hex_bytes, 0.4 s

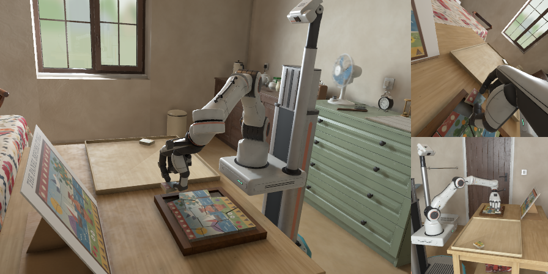R -77 474 972, -2 100 5, -59 -5 80, 18, tips 24 39 155, 24 92 157, 9 64 89, -15 61 80, -31 59 73. Base. Camera 529, 2 30 96, 100 -7 0

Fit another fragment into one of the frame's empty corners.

86D6D782780C7FF8D7FA6800800800800800800800800800800800800800800800800800800
